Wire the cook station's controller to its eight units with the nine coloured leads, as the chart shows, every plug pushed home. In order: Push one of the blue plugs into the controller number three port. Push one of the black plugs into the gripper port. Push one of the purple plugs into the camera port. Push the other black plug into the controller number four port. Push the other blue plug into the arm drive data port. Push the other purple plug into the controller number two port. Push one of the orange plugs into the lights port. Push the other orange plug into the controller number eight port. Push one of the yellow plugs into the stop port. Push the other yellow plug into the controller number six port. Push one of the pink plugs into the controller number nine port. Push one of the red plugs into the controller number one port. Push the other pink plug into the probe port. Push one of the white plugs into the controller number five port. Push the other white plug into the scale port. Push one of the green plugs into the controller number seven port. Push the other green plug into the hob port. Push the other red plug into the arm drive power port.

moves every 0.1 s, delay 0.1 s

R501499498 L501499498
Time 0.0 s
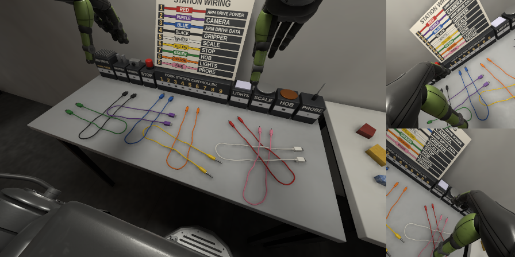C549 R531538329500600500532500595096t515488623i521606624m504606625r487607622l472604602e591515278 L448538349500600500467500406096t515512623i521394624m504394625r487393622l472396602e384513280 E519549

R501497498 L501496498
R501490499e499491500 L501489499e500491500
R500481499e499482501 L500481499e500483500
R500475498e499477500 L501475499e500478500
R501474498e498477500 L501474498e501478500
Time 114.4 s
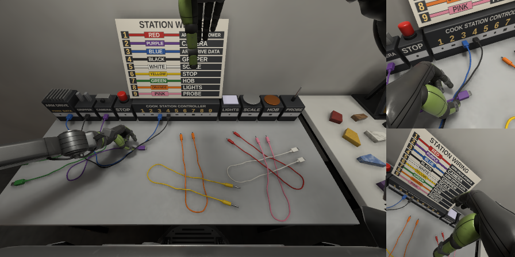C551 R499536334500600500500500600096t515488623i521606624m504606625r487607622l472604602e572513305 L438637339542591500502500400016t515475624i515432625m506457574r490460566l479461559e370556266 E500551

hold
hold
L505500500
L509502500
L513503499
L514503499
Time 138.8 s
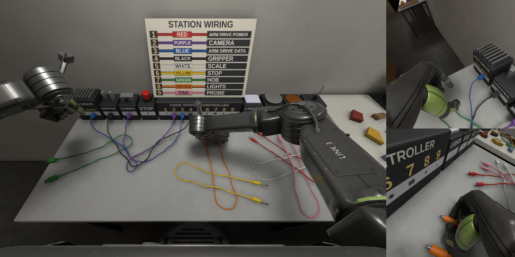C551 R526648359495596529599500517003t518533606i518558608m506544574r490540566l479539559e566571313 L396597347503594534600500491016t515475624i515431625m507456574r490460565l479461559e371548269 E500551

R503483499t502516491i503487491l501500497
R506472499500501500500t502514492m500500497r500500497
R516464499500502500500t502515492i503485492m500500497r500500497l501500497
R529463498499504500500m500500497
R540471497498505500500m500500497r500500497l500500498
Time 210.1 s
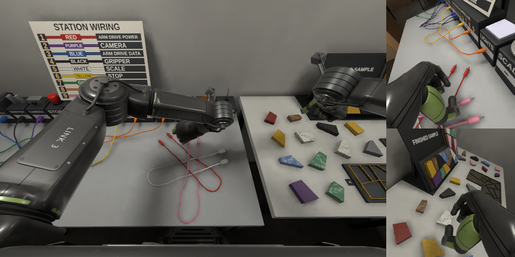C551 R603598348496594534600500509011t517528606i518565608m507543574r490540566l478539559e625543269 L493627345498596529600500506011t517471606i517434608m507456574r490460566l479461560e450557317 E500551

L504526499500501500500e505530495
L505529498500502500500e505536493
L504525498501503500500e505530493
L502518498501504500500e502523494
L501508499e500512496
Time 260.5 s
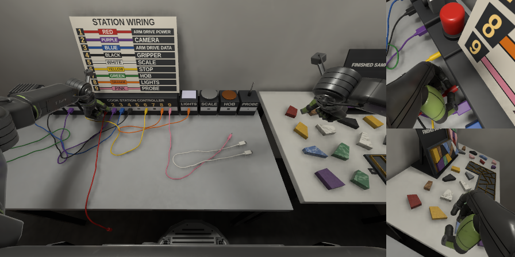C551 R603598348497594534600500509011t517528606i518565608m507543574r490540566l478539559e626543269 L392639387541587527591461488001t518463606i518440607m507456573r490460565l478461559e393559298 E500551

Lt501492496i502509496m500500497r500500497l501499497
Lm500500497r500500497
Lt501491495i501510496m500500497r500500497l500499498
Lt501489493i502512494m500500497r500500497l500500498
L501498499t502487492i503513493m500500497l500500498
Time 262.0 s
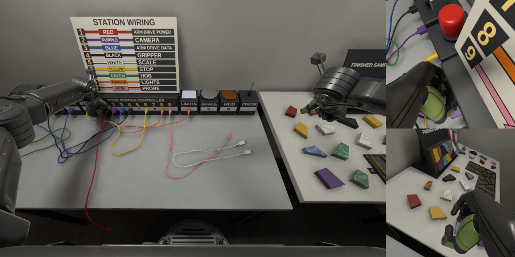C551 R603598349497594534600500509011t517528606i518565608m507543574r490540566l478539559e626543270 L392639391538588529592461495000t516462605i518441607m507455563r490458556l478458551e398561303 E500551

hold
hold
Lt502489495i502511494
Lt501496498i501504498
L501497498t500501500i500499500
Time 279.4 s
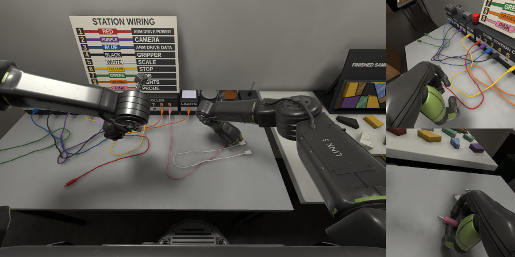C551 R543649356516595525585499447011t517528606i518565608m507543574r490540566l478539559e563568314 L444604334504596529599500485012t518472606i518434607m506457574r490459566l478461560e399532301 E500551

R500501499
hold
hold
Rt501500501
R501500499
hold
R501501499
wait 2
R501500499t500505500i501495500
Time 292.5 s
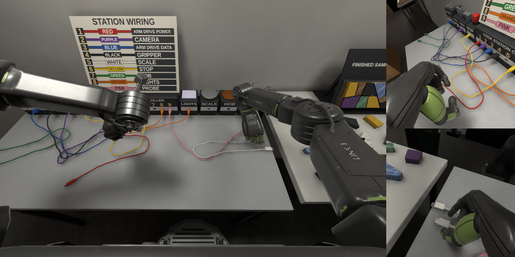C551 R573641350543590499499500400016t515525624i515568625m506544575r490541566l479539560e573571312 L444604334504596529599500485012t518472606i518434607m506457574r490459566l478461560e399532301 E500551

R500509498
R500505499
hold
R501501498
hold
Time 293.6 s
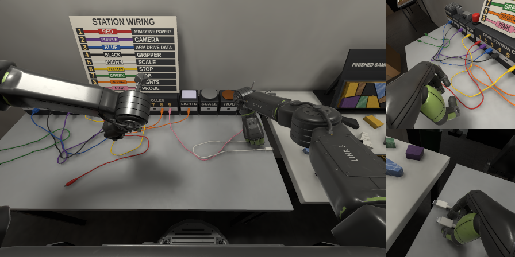C551 R574645349542591500500500400009t515529624i515564625m506544575r490541566l479539560e573573311 L444604334504596529599500485012t518472606i518434607m506457574r490459566l478461560e399532300 E500551

R500498499t500504500i500495500
R500496499t501504499i501496499m500500499l500500499
R500492499t501512496i502488495m500500497r500500497l500500498
R499482499501499500500t502519493i503481492l501500497e505485504
R497472500501496500500t502520492i503481492m500500497r500500497e506475506
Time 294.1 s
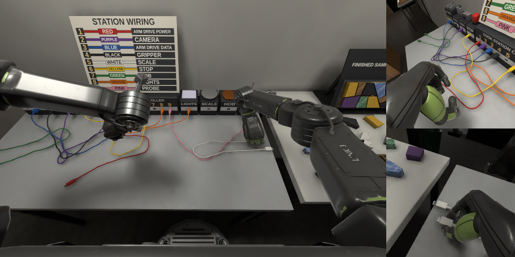C551 R574643349542591500500500400005t515532624i516560625m506544573r490541566l479539559e574572311 L444604334504596529599500485012t518472606i518434607m506457574r490459566l478461560e399532300 E500551

R489466503500489500500t502521493i504481493m500500497r500500497l501500497e499466506
R480466506500481500500t502520493m500500497r500500497e490466508
R474473509500475500500m500500497r500500497l500500498
R473483510499473501500i501480492m500500497r500500497l500500498
R473490511499472501500
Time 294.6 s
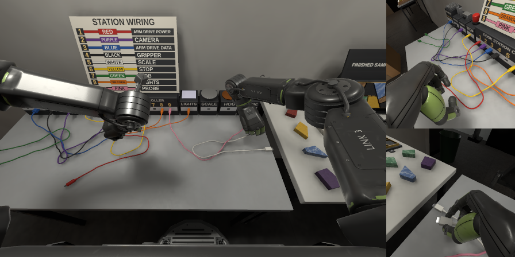C551 R566628353541591512526501404003t514533624i519560625m507544569r490540561l479539555e573556314 L444605334504596529599500485012t518472606i518434607m506457574r490459566l478461560e399532301 E500551

R474493511500472500500t504519493m500500497r500501497l500501498
R474495511500473500500
R474497511500472501500t505519493m500500497l500501498
R474498511500472501500m500501498r499501499l500501499
R474499511500472500500
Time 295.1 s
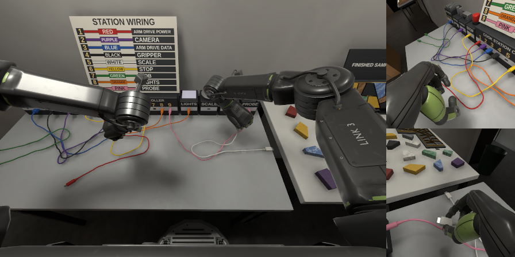C551 R551625360529591529571500430003t514533624i518560625m507544564r490541557l479540552e566551316 L444605334504596529599500485012t518472606i518434607m506457574r490459566l478461560e399532301 E500551

R474499512499473500500
R475498512499473501500t505519493r500501499l500501499
R475498512500472501500
R476499511500473500500
R480499509500478500500
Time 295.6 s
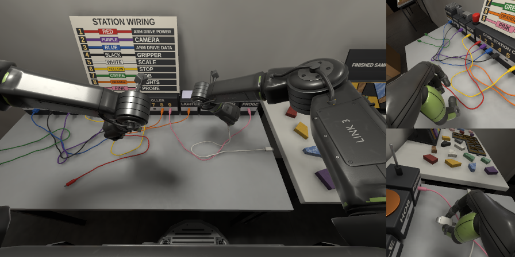C551 R536625368510592538597500475004t516533624i518560625m507545563r490542556l478542551e561547316 L444605334504596529599500485012t518472606i518434607m506457574r490459566l478461560e399532301 E500551

R486499507500484501500
R493499503500492501500
R499499500500498500500
hold
hold
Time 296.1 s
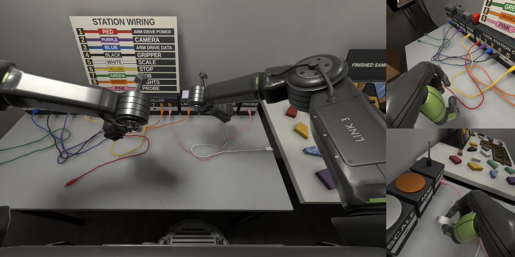C551 R529625371500592539600500500004t517533624i518560625m507545563r490542556l478542551e560546316 L444605334504596529599500485012t518472606i518434607m506457574r490459566l478461560e399532301 E500551

hold
hold
hold
R502499499
hold
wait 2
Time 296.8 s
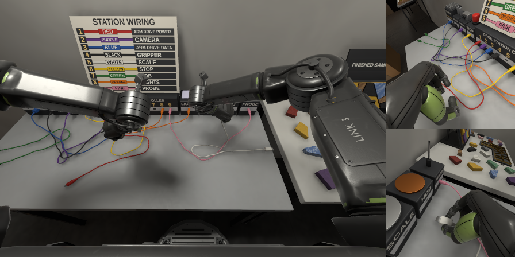C551 R529625371500592539600500499004t517533624i518560625m507545563r490542556l478542551e560546316 L444605334504596529599500485012t518472606i518434607m506457574r490459566l478461560e399532301 E500551

hold
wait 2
B500501500
B500505500
B500513500
B500522500
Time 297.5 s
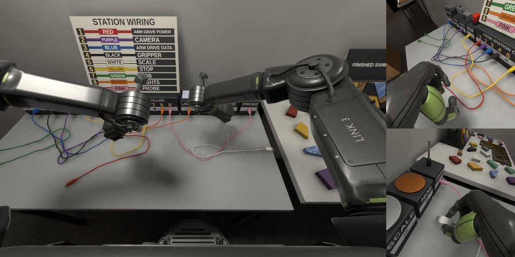C551 R529625371500592539600500499004t517533624i518560625m507545563r490542556l478542551e559546316 L444604334504596529599500485012t518472606i518434607m506457574r490459566l478461560e398532301 E500551

B501530500
Rt504519493r500501500 B501537500
B500543500
B500549500
R500498498 B500553500
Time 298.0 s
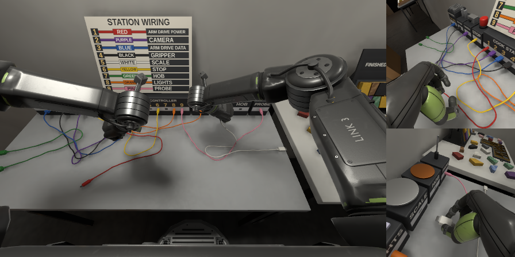C551 R529625371500592539600500499004t518533624i518560625m507545563r490543556l478542551e559546316 L444605333504596529599500486012t518472606i518434607m506457574r490459566l478461560e398532300 E500551

B500557499
B500560499
B500561500
B500562500
B501561500
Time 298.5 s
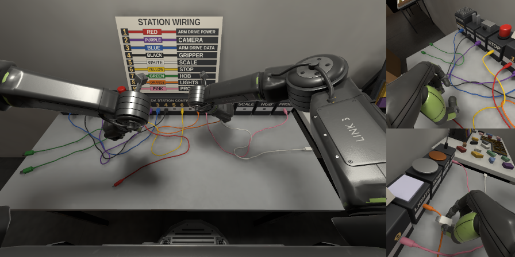C551 R529625371500592539600500499004t518533624i518560625m507545563r490543556l478542551e560546316 L444605334504596529599500485012t518472606i518434607m506457574r490459566l478461560e399532301 E500551

B501560500
B500557500
B500553499
B500548499
B500542500
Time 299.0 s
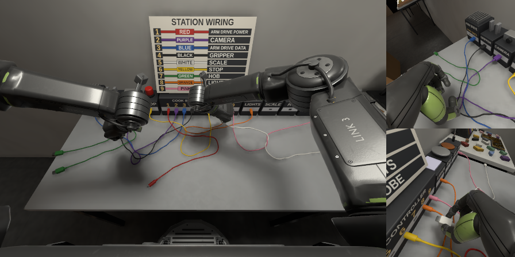C551 R530625371501592539600500499004t518533624i518560625m507545563r490543556l478542551e561546316 L445605334504596529599500485012t518472606i518434607m506457574r490459566l478461560e400532301 E500551

B500535500
B500527500
B500520500
B500512500
hold
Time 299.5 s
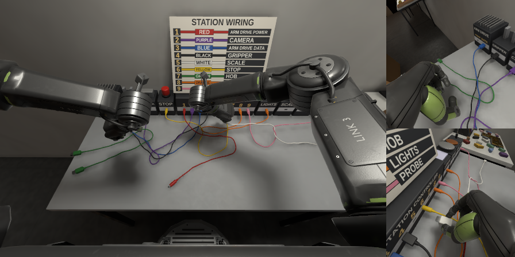C551 R530625371501592539600500499004t517533624i518560625m507545563r490543556l478542551e561546316 L445605334504596529599500485012t518472606i518434607m506457574r490459566l478461560e401532301 E500551

hold
B500500500
hold
hold
hold
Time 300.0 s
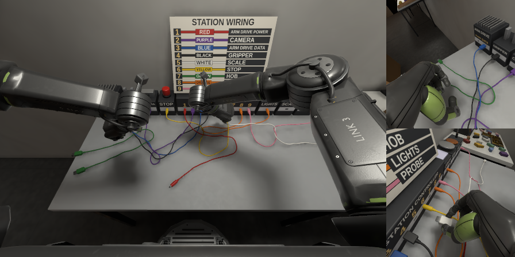C551 R529625371500592539600500499004t517533624i518560625m507545563r490543556l478542551e559546316 L444604334504596529599500485012t518472606i518434607m506457574r490459566l478461560e399532301 E500551

hold
hold
R501509506e497515501
R500518512e494525501 Le501501501
R499520513e491523500
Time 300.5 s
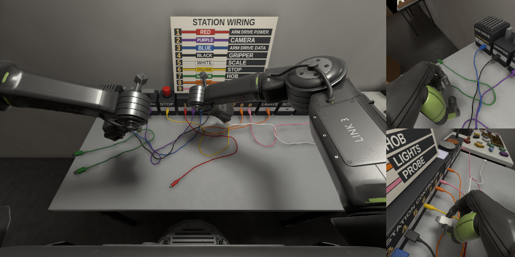C551 R529626372500592539600500499004t517533624i518560625m507545563r490543556l478542551e559548317 L444605334504596529599500485012t518472606i518434607m506457574r490459566l478461560e399532301 E500551

R499516512e491517499
R499509506
R500502501
hold
hold
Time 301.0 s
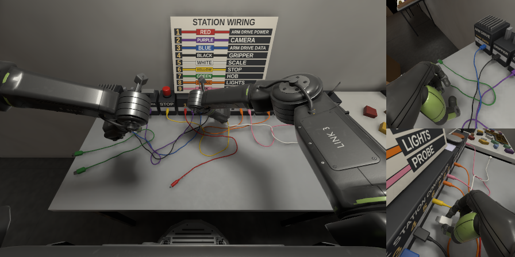C551 R529634377500592539600500499004t517533624i518560625m507545563r490543556l478542551e556556316 L444605333504596529599500485012t518472606i518434607m506457574r490459566l478461560e399533300 E500551

hold
hold
hold
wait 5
R501499506499502500500
R502500513498503500500
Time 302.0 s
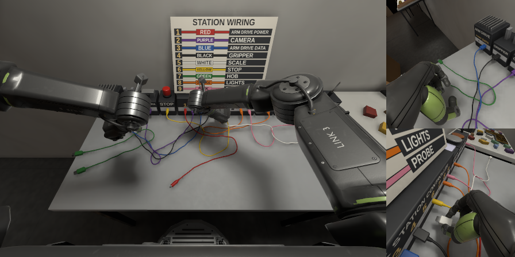C551 R529634378501592539600500499004t517533624i518560625m507545563r490543556l478542551e556556317 L444605334504596529599500485012t518472606i518434607m506457574r490459566l478461560e399533301 E500551

R501500514498502500500
R501499512
R501499508
R501499505
R501498504
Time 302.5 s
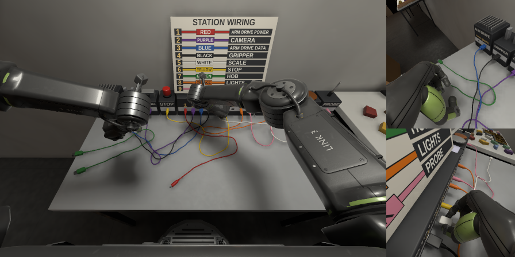C551 R529634384502593536600500496004t517533624i518560625m507545563r490543556l478542551e551559316 L444605333504596529599500485012t518472606i518434607m506457574r490459566l478461560e399533301 E500551

R501498504
hold
R501499503t506519493i502479491
hold
hold
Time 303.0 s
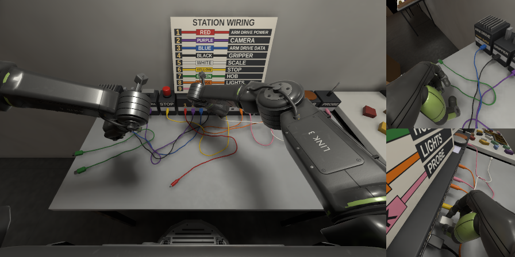C551 R529634385502593536600500496004t516533624i518560625m507545563r490543556l478542551e549560317 L444605334504596529599500485012t518472606i518434607m506457574r490459566l478461560e399533301 E500551

hold
hold
hold
R501498499
R501498495
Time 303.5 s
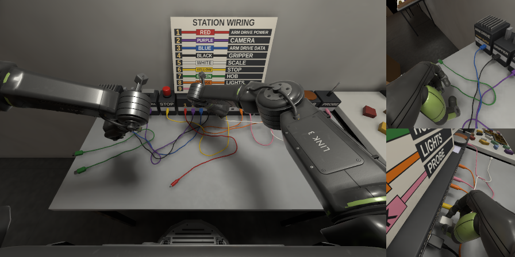C551 R529634385502593536600500496004t517533624i518560625m507545563r490543556l478542551e549560317 L444605334504596529599500485012t518472606i518434607m506457574r490459566l478461560e399533301 E500551

R502499495
R502500497
R501500500
R501499502
R501498503
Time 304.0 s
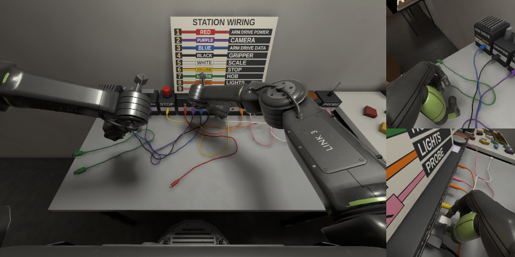C551 R529635384502593537600500496004t519533624i519560625m507545563r490543556l478542551e550559316 L444605333504596529599500485012t518472606i518434607m506457574r490459566l478461560e399533301 E500551

R501498505
hold
hold
hold
R501499499
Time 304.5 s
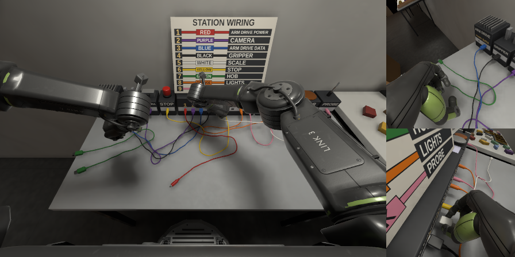C551 R529634385502593536600500496004t517533624i518560625m507545563r490543556l478542551e549560317 L444605334504596529599500485012t518472606i518434607m506457574r490459566l478461560e399533301 E500551

R501499495
R500498495
R499496497
R500496500
R500497502
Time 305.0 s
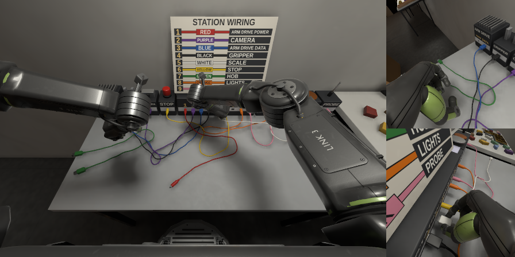C551 R529634384502593537600500497004t519533624i519560625m507545563r490543556l478542551e551559316 L444605333504596529599500485012t518472606i518434607m506457574r490459566l478461560e399533300 E500551

R501499503
R501499505
hold
hold
hold
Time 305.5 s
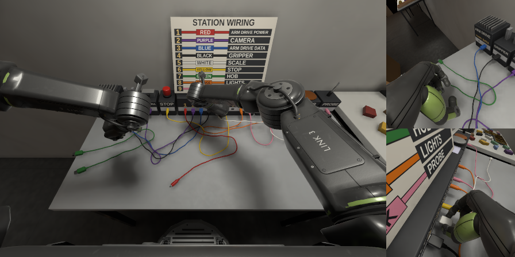C551 R529634385502593536600500496004t518533624i518560625m507545563r490543556l478542551e549559317 L444605334504596529599500485012t518472606i518434607m506457574r490459566l478461560e399533301 E500551

hold
hold
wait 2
R501499500
R501499497
R501498495
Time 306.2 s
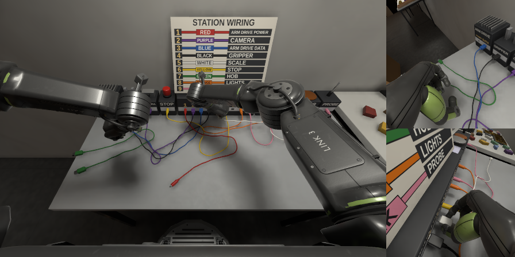C551 R529634385502593536600500496004t518533624i518560625m507545563r490543556l478542551e549559317 L444605334504596529599500485012t518472606i518434607m506457574r490459566l478461560e399533301 E500551

R501498495
hold
R501499497
hold
hold
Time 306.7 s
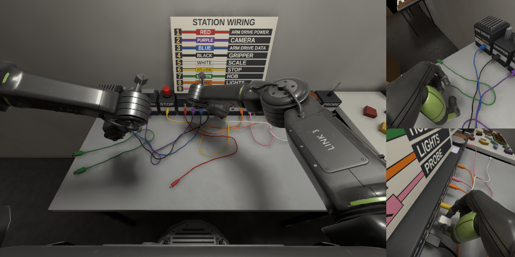C551 R529634383502593537600500496004t519533624i519560625m507545563r490543556l478542551e551558316 L444605333504596529599500485012t518472606i518434607m506457574r490459566l478461560e399533301 E500551

hold
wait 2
R501498499500498500500
R501498499501496500500
R501499501501497500500
R501499503
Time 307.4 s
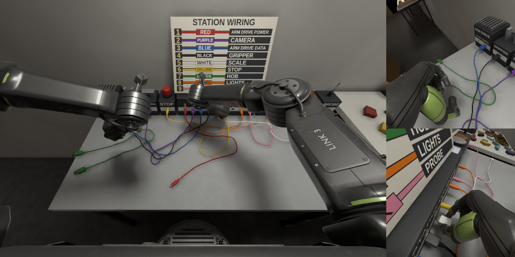C551 R529634383501593537600500499004t519533624i519560625m507545563r490543556l478542551e552558316 L444605333504596529599500485012t518472606i518434607m506457574r490459566l478461560e399533301 E500551

R500499504
R500498504
hold
hold
R501499501
